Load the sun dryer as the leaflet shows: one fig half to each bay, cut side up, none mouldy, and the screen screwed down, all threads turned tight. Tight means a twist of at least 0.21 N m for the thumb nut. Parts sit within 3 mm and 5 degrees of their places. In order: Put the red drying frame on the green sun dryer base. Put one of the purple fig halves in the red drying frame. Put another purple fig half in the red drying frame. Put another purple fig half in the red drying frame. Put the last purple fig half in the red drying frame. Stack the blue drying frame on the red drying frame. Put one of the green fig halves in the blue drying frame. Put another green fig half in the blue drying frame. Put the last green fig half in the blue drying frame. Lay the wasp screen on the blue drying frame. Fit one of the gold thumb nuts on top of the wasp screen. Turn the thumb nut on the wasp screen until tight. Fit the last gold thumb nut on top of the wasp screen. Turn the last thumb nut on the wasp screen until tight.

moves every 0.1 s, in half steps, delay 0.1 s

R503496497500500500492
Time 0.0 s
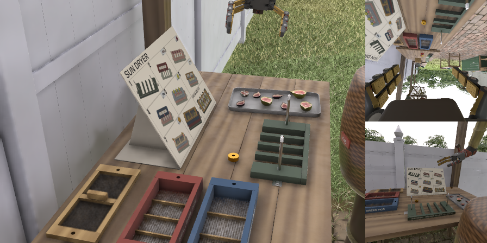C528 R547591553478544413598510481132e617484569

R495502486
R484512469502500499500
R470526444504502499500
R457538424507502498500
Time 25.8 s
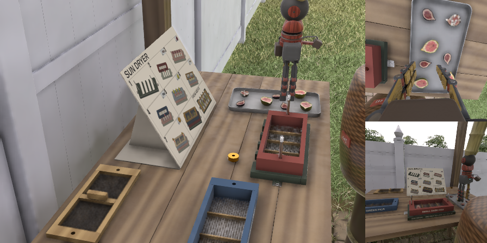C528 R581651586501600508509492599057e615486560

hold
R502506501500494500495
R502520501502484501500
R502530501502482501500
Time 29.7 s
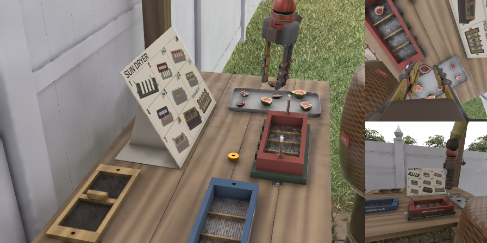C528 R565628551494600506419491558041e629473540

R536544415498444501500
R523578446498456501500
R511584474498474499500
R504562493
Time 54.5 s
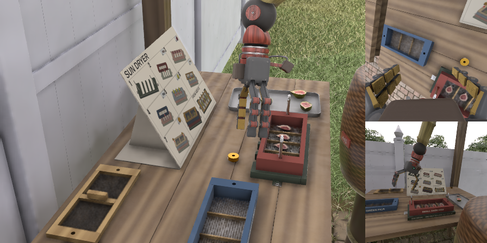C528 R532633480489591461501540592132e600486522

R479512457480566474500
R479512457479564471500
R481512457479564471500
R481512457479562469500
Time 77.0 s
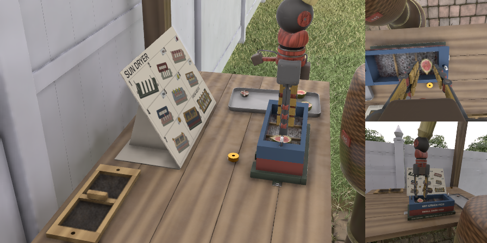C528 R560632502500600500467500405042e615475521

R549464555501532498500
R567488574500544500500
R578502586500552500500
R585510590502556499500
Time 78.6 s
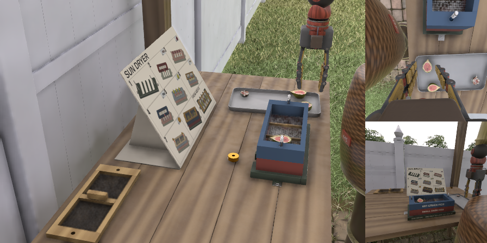C528 R597644578500600499404500529052e624476560

R502548521
R503526505504502501500
hold
R502498499502500501500
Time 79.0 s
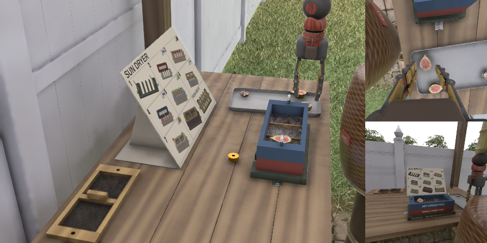C528 R597651581500600500406500534052e618481565

hold
R500500500500500500495
R502514501
R502528499500502500500
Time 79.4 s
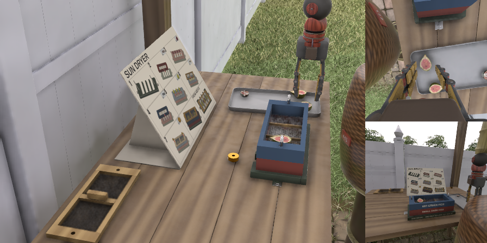C528 R597652581500600500406500534052e617482566

R505534497
R502528499
R502514499500500500500
hold
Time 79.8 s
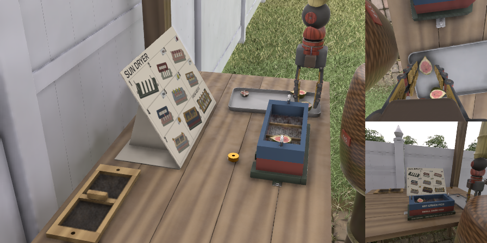C528 R597658581500600500406500535047e612487570

hold
R502498499500500500488
hold
hold
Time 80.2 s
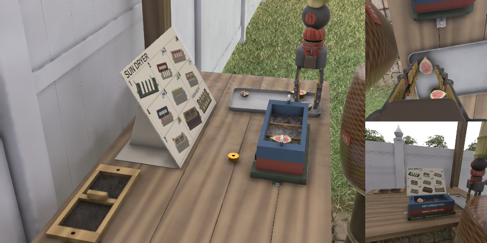C528 R597659581500600500406500535047e612487570

hold
hold
hold
hold
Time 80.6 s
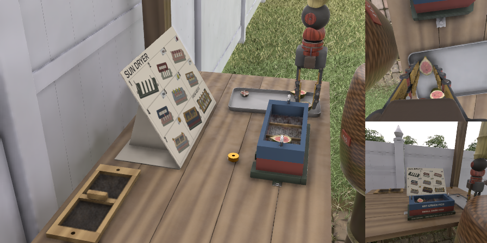C528 R597659581500600500406500535038e612487570

hold
hold
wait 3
R504496495
hold
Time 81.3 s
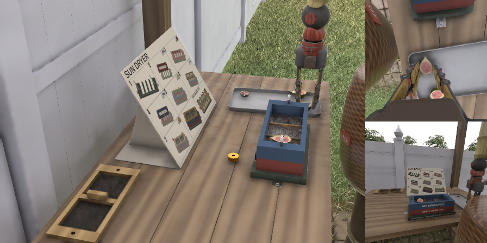C528 R597658581500600500406500535036e612487570

hold
hold
R502474501
R501446498500502500500
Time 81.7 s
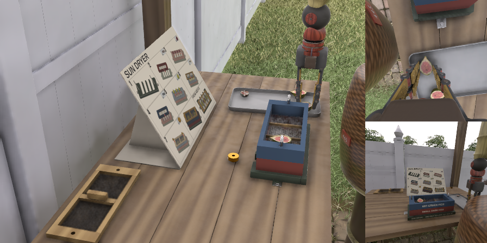C528 R597657581500600500406501535036e613485569

R497418489502518501500
R489406474500538500500
R473410449500560500500e568452419
R456422426500574500500e558464418
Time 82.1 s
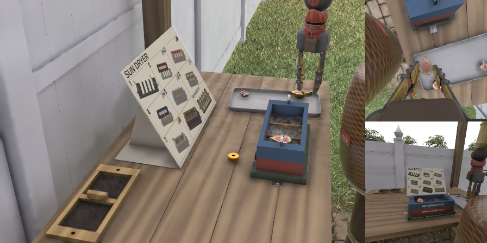C528 R595640576500600500417500556036e627474555

R449432413500584500500e545474427
R448436411498588499500e536478444
R448440409498588501500e531484457
R448446409498588501500e522488465
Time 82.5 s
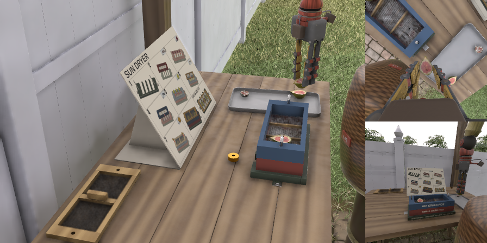C528 R584627558500600502464498593036e637469542

R447458407496584501500e504494472
R445476406496578501500
R455514421496564501500
R470550444498546499500
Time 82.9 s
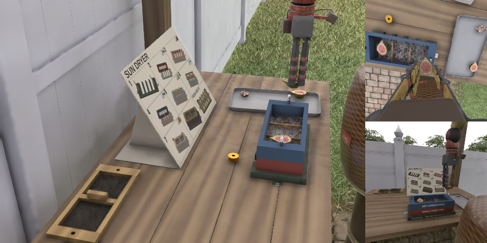C528 R572624538500600501522499598036e634469537

R485562471498526499500
R494552490
R502528501
hold
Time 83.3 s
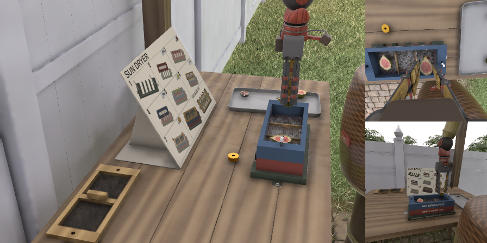C528 R571633536501600501529499596036e623473535

R504498501
hold
hold
hold
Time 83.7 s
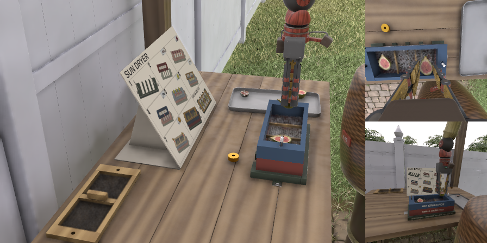C528 R571633536500600501529499596036e622473535

R499498504
hold
R501498504
hold
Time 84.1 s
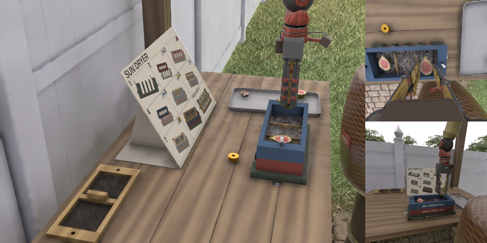C528 R571633536500600501529499596036e622473536

hold
hold
R501514502
R501532504
R501540504
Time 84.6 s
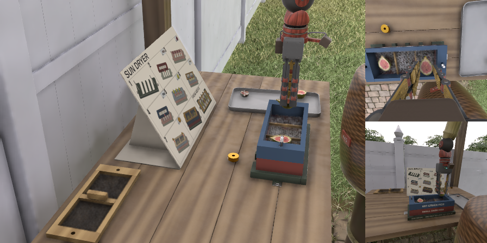C528 R571635536501600501529499596036e619475536

R499536502
R504530501
R506524502499500502505
R503512503
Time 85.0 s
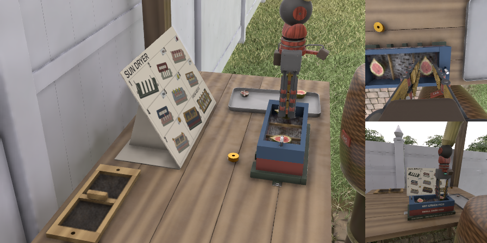C528 R570643536501600501529499596036e612479536

hold
hold
hold
hold
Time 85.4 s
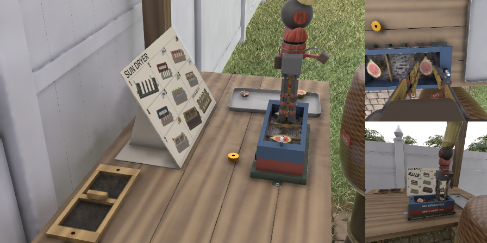C528 R570645536500600500529500596041e611479536

hold
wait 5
R501474502
R501448502
R503422503
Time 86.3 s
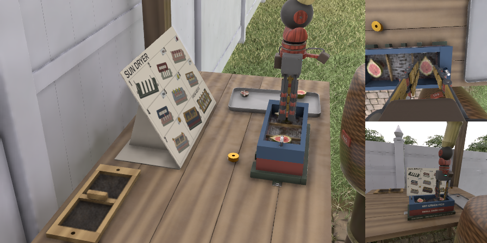C528 R570642536500600500529500596042e616476536

R505414505500500500511
R509422521
R517442542499498498500
R528476572499496498500
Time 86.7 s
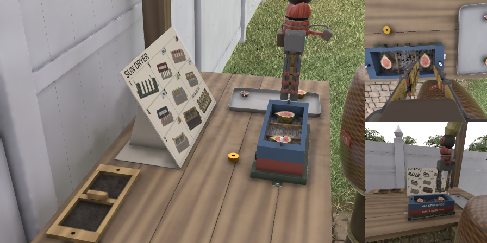C528 R572626539499600500529500596042e632470537

R538506596500496500500
R544526605500496500500
R545534606502496499500
R545536606502494499500
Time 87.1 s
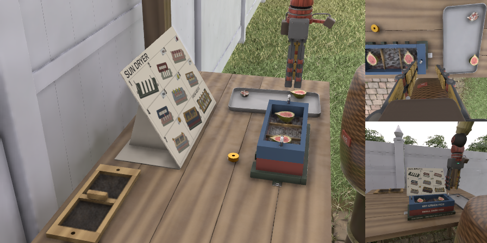C528 R579628558500600499526501597053e632470544

R545536606502494501500
R545536606502494501500
R545536606
R545538606504496499500
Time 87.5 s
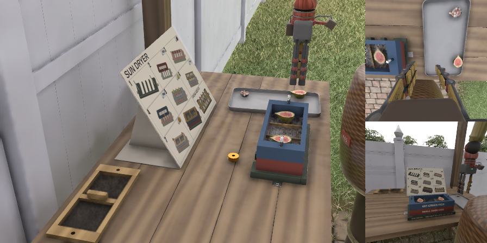C528 R588635579499600498521502598053e629474556

R544538603504494499500
R542544595
R537548583502496499500
R526548557
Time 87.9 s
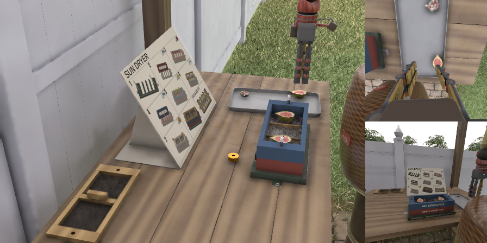C528 R596644600499600498519502598053e626481572

R513540528
R507524506
hold
hold
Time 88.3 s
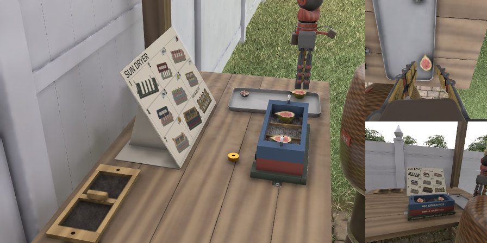C528 R599651606500600499518501598053e623485577

hold
hold
hold
R501498496
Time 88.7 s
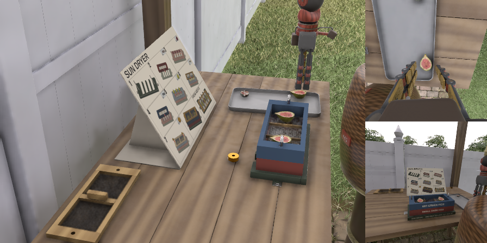C528 R599651606500600499518501598053e623485577

hold
hold
hold
R502512499500500500495
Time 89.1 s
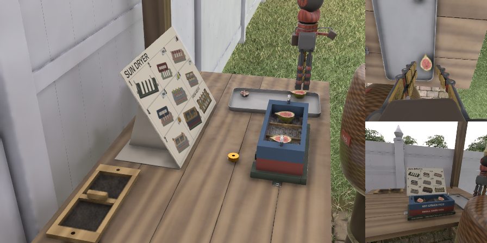C528 R599651605500600500518500598053e623485577

R501528498502498501500
R501534498
R501526498
R502512499
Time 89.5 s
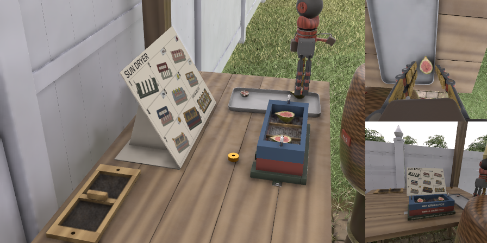C528 R598658605500600500517500599048e619489581

hold
R502496499
R503496497500500500487
hold
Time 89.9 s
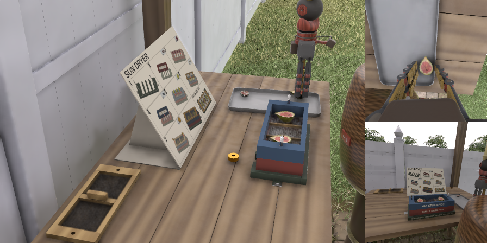C528 R599658605500600500517500599044e619489581

hold
hold
hold
hold
R501474498
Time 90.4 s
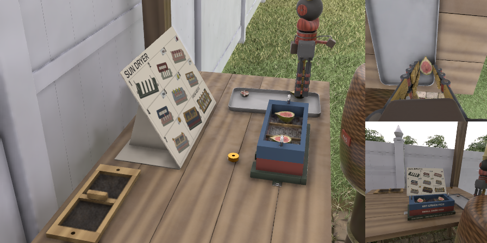C528 R599658605500600500517500599036e619489581

R501448498
R499422489
R495416474500502500500
R481424443
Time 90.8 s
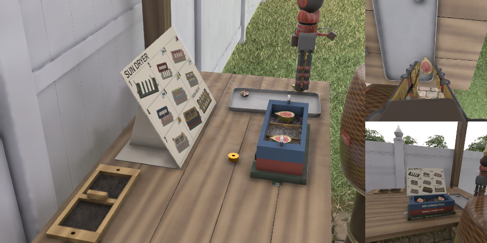C528 R598647604500600500517500599036e626480571

R468438414500504500500
R461452394498504499500
R460458389498504499500
R462460388498504499500
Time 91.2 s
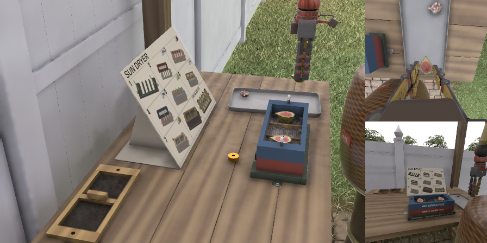C528 R591635586500600501520499598036e631473555

R462460388498504501500
R462460388498504501500
R462460390496504501500
R460460389496506501500
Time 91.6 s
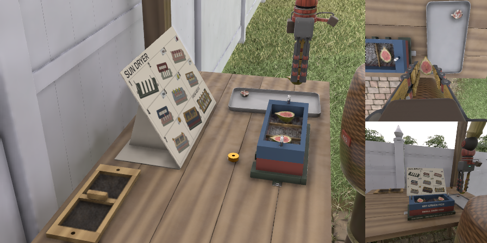C528 R583628564500600502523498597036e636470543

R458460389
R459462387496504501500
R458466389496504501500
R461482387496504501500
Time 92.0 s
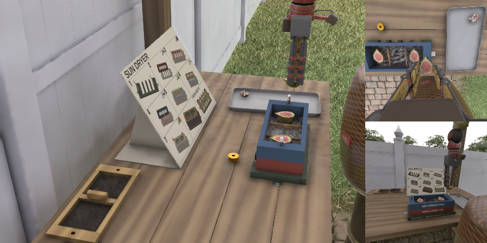C528 R574620541500600502526498597036e638468536

R461504392498504501500
R468538412
R478564438496502499500
R490568468
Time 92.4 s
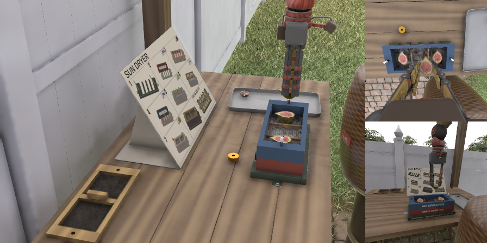C528 R567623521500600502528498596036e627472530

R498552491
R504528501e466512495
Re482502497
hold
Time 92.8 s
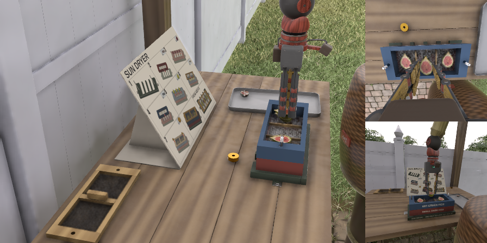C528 R566633518500600500528499596036e620475528

hold
hold
R501498502
R501498504
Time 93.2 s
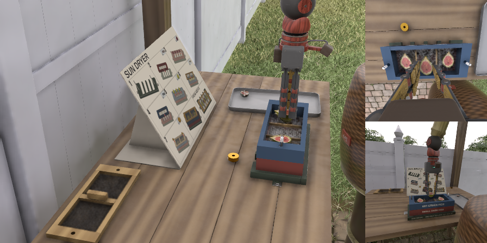C528 R566633518500600500528500596036e619475528

R503498505
hold
hold
R501496502
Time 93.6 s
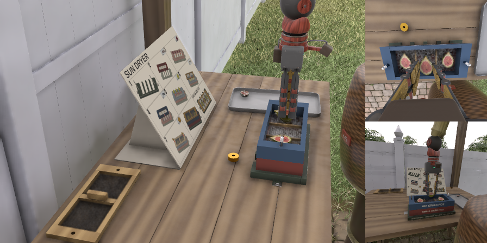C528 R566633518500600500528500596036e619475528

hold
R501506504
R498524506
R498536506500502500500
R499538504
R501532504
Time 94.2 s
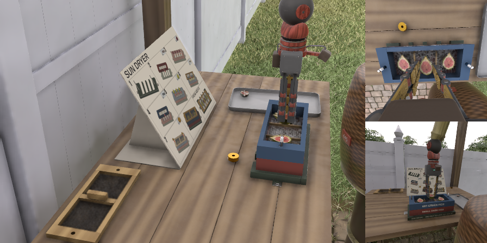C528 R565639519500600500529500596036e613478527

R503528503
R503518503499500502507
hold
hold
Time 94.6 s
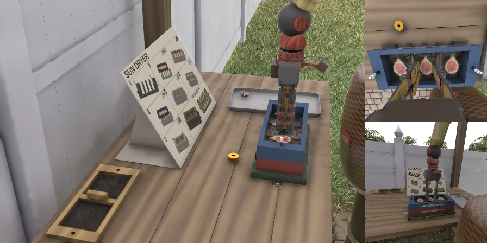C528 R565644519500600500529500596037e609481527

hold
hold
hold
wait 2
R502474501
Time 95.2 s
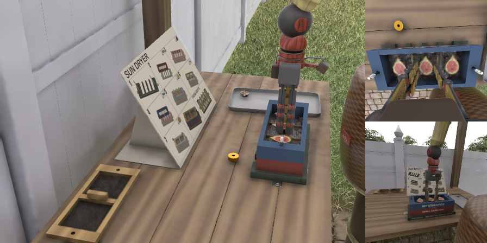C528 R565644519500600500529500596043e609481527

R500450500
R492440498
R479448492501500502497
R448470477501500504500
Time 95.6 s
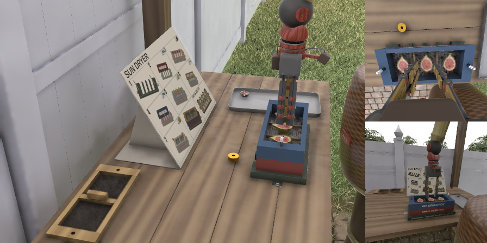C528 R564636519499600500529500596043e617476528

R417490463502500507500
R399504453502500507500
R392508449502500509500
R392506449501498511500
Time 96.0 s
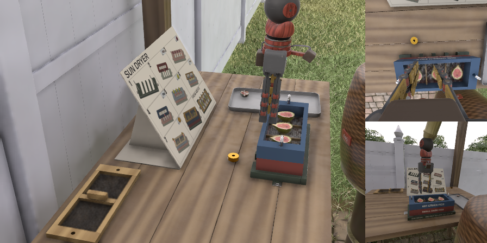C528 R546634510495600502529499596040e607481523

R394504450503498513500
R392502449503500513500
R392504449503500513500
R390506449503500513500
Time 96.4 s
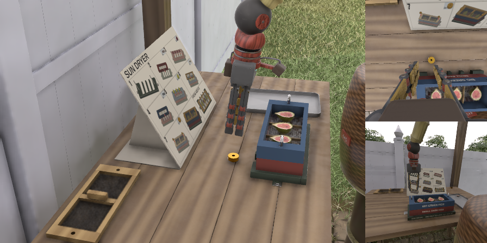C528 R523636500488599505529499596041e596488516

R389506451503498513500
R389506451502498515500
R392506449502500515500
R392504449500500515500
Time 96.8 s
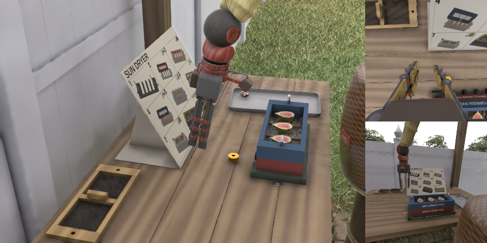C528 R500638489480598507528499596040e585499509

R390502449501498513500
R389504451503498513500
R390504449503500513500
R390506449503500513500
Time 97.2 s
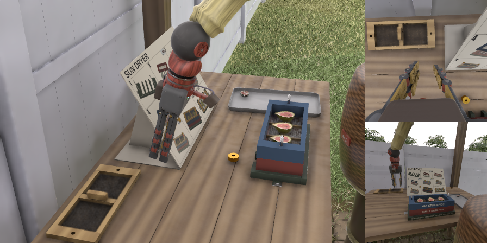C528 R477640478473596509528499596040e574513502

R392506449501500513500
R397512453501498511500
R408520458501498511500
R435528472
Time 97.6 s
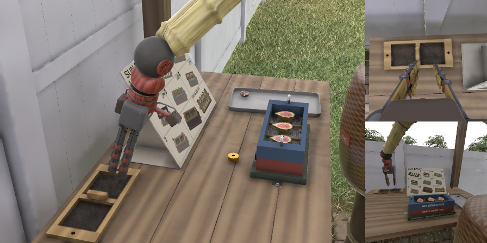C528 R454642467467594511528499596040e564532496

R466532487
R490518499
hold
hold
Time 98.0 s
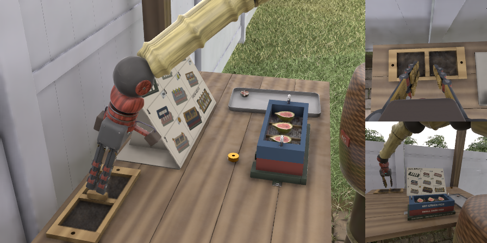C528 R447648464465593511528499596040e561539494

R503496503499500502500
hold
hold
hold
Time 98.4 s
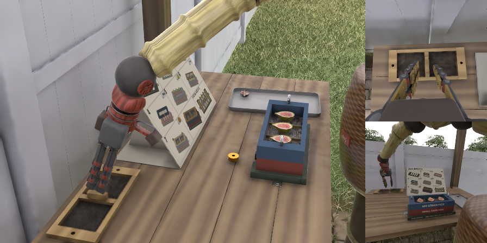C528 R447648464464593511528500596040e561539494

hold
R505494504
R505492504
hold
